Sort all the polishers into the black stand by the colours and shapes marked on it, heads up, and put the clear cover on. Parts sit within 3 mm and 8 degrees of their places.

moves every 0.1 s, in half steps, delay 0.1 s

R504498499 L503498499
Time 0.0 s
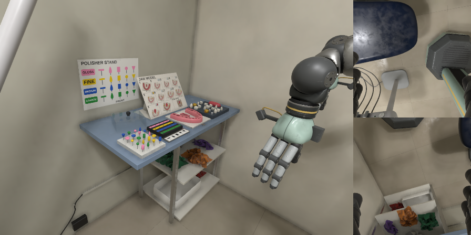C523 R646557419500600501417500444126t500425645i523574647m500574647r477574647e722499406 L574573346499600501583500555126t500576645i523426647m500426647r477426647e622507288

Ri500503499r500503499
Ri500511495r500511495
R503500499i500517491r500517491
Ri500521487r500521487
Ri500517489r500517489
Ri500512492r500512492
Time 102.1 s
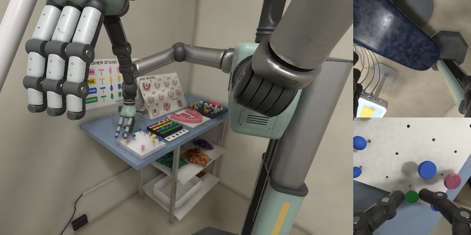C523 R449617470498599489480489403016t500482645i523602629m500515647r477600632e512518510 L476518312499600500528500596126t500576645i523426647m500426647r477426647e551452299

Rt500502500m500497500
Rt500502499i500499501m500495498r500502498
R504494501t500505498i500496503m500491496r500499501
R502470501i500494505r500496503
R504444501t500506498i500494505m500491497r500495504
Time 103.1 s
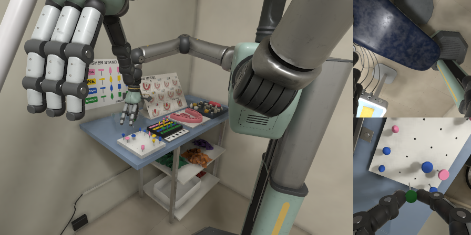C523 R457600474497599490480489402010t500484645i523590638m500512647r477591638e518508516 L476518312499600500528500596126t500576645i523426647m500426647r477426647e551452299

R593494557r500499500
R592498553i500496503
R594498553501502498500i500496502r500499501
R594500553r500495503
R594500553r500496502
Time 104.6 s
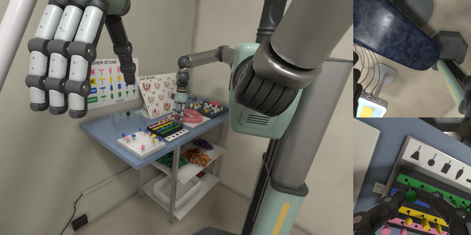C523 R517610510498599490479490403009t500484645i523582643m500512647r477582643e580518549 L476518313499600500528500596126t500576645i523426647m500426647r477426647e551452299

hold
hold
hold
hold
R501498498
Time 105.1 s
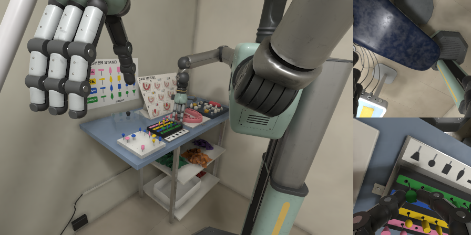C523 R517610510498599490479489403009t500484645i523582643m500512647r477582643e580519549 L477518313499600500528500596126t500576645i523426647m500426647r477426647e551452299

R499498496
hold
hold
hold
R505506506
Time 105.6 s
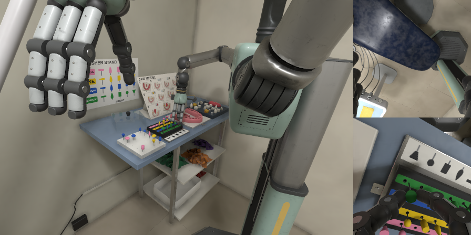C523 R516610509498599490479489403009t500484645i523582643m500512647r477583643e580518549 L477518313499600500528500596126t500576645i523426647m500426647r477426647e551452299

R508514509
R504514508
R499512504
R498510499
R501508498
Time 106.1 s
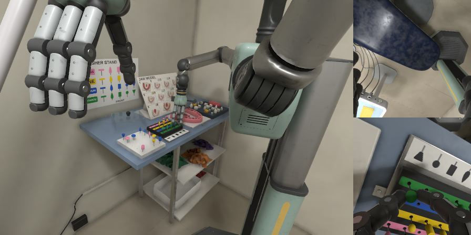C523 R517613511498599489479489403009t500484645i523582643m500512647r477583643e580519549 L477518313499600500528500596126t500576645i523426647m500426647r477426647e551452299

hold
hold
hold
R502504501
R502512501
R500514500
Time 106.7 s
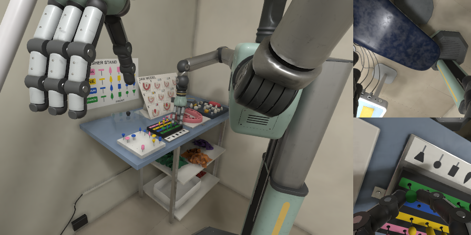C523 R517615511498599490479489403009t500484645i523582643m500512647r477583643e580520549 L477518313499600500528500596126t500576645i523426647m500426647r477426647e551452299

R500510500
hold
R502500501
hold
hold
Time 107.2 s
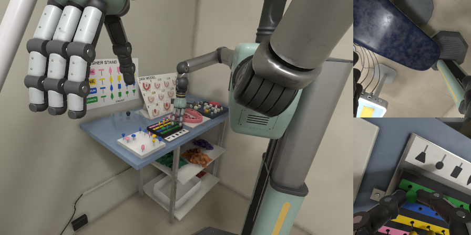C523 R516617511498599490479489403009t500484645i523582643m500512647r477583643e579520549 L477518313499600500528500596126t500576645i523426647m500426647r477426647e551452299

Rt500504499m500495498
Rt500501499m500498499
Rt500499500m500501500
hold
Rt500499500m500501500
Rt500499500
Rt500496500m500503500
Rt500493500i500507496m500508499r500507496
Rt500494500i500513492r500511493
Rt500497500i500515490m500505500r500512492
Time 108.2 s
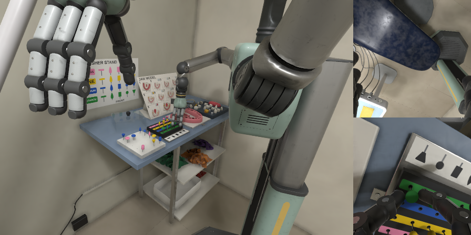C523 R516617511498599490479489403018t500480645i523584642m500516647r477584642e579520549 L477518313499600500528500596126t500576645i523426647m500426647r477426647e551452299

R503494499i500513491r500510493
R499472497r500507495
R492450491i500505496r500505497
R470456469r500504497
R446478445r500504497e421472492
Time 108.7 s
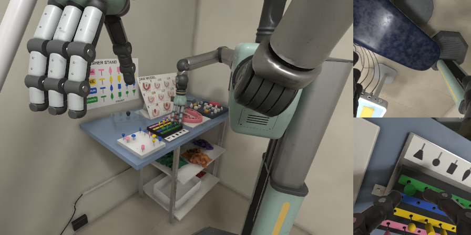C523 R516612511497599490479489403026t500477645i523601631m500521647r477598632e579519549 L477518313499600500528500596126t500576645i523426647m500426647r477426647e551452299

R431496432i500501499e393470481
R430504431500498500500
R431506432r500501499
R434506431
R434504431
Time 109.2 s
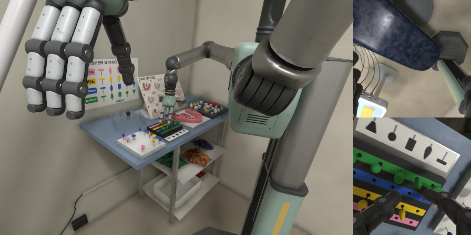C523 R498610494498599490480490403026t500477645i523602629m500521647r477602630e554514543 L476518312499600500528500596126t500576645i523426647m500426647r477426647e551452299

R431506432
R435506435e419498451
R441506441e427496447
R456504454
R472502470499498502500
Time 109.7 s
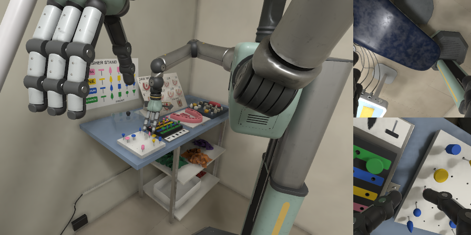C523 R480612476498599490480489403026t500477645i523602629m500521647r477602629e531513530 L476518312499600500528500596126t500576645i523426647m500426647r477426647e551452299

R486500485
hold
hold
hold
hold
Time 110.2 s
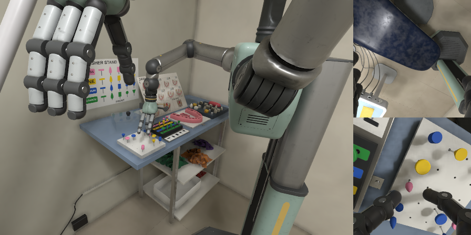C523 R476612472498599489481489402026t500477645i523602629m500521647r477602629e527514527 L477518312499600500528500596126t500576645i523426647m500426647r477426647e551452299

hold
R503498503
hold
hold
hold
R502516501t500502500m500498500
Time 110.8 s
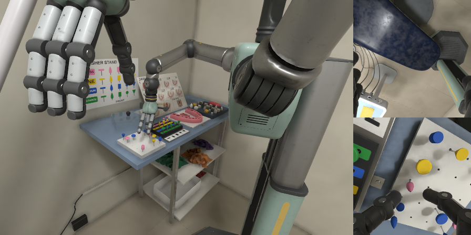C523 R476612472498599489481489402026t500477645i523602629m500521647r477602629e527514527 L476518312499600500528500596126t500576645i523426647m500426647r477426647e551452299

R502532501m500496499r500500501
R502536501t500505498i500495504m500492497r500496504
R502526501t500501500i500501500m500499500r500500501
hold
R504502501r500502498
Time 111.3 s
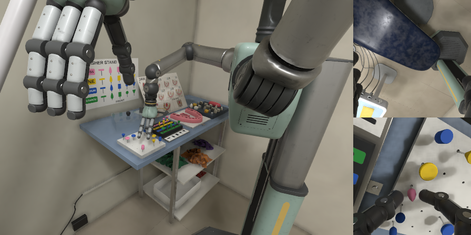C523 R476619472498599489481489403018t500480644i523600631m500516645r477601631e526518526 L476518312499600500528500596126t500576645i523426647m500426647r477426647e551452299

hold
Rr500502498
Rt500501500m500499500r500502498
Rt500505500m500495500
hold
Rm500495500
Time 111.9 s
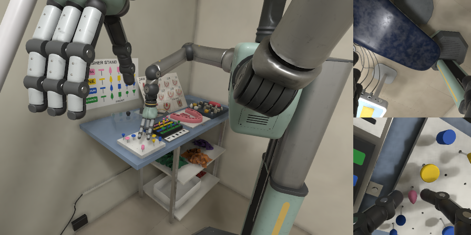C523 R476619472498599489481489403019t500480645i523603629m500517646r477600631e526518526 L476518312499600500528500596126t500576645i523426647m500426647r477426647e551452299

Rt500505500m500495500
Rm500495500
Rt500504500m500495500
Rt500501500m500497499
Rt500504498i500496504m500492496r500500499
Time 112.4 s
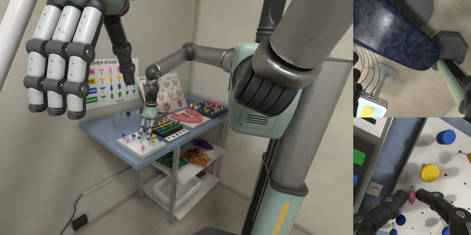C523 R476619472498599489481489403008t500485645i523603629m500512647r477600631e526518526 L476518312499600500528500596126t500576645i523426647m500426647r477426647e551452299

Rt500505498i500494505r500497503
R502494501t500507498i500494505m500491497r500495504
R502468501t500506498i500494505r500495504
R501438503i500494505r500496503
R504422514i500493505r500496503
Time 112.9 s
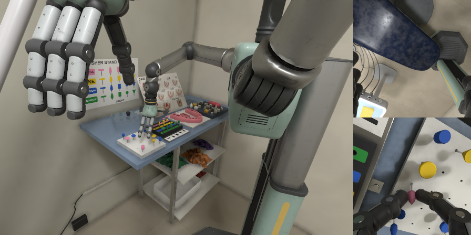C523 R476615472497599489481489402007t500486645i523596635m500511647r477594636e526517527 L476518312499600500528500596126t500576645i523426647m500426647r477426647e551452299

R509420532i500496503m500491496e527454513
R515446566501502498500
R518474596i500498501
R521494612i500499500
R520502609
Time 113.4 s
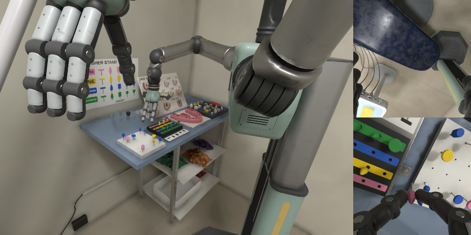C523 R479601491498599489480489403007t500486645i523589639m500511647r477591639e541509536 L476518312499600500528500596126t500576645i523426647m500426647r477426647e551452299

R520518597500502500500i500497502e548510528
R516536576i500495503e532512519
R509544543
R505542512
R503526499
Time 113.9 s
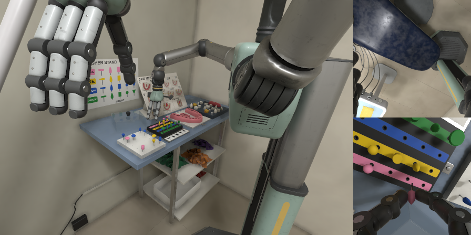C523 R482609508498599489479489403007t500486645i523585642m500511647r477591639e548512540 L477518313499600500528500596126t500576645i523426647m500426647r477426647e551452299

R501508498i500498501
hold
hold
hold
hold
R501498498
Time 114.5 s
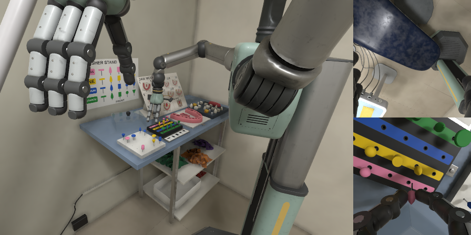C523 R482611508498599489479489403007t500486645i523584643m500511647r477591639e547513540 L477518312499600500528500596126t500576645i523426647m500426647r477426647e551452299

hold
hold
hold
R503504505
R503510511
R501514509
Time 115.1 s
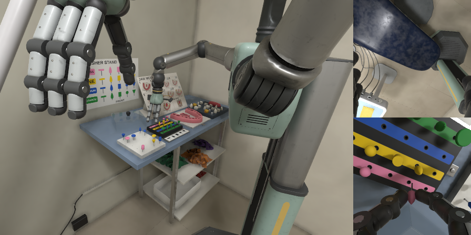C523 R482612509498599489479489403007t500486645i523583643m500511647r477591639e547514540 L477518312499600500528500596126t500576645i523426647m500426647r477426647e551452299

R499512502
R500510500
R500506500
R503504499
R503500499
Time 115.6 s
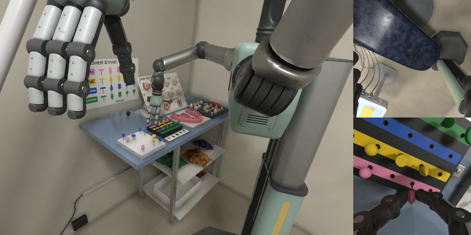C523 R481615509498599489479489403007t500486645i523583643m500511647r477591639e547515540 L476518312499600500528500596126t500576645i523426647m500426647r477426647e551452299

hold
hold
R503504499
R501512496
R501512496
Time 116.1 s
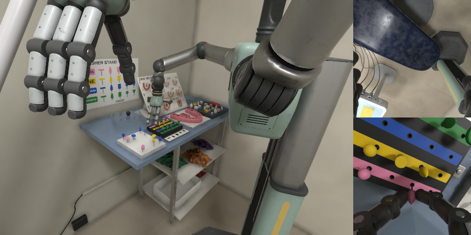C523 R482616509498599489479489403007t500486645i523583643m500511647r477591639e546516540 L477518312499600500528500596126t500576645i523426647m500426647r477426647e551452299

R501510496
R503506497
hold
hold
hold
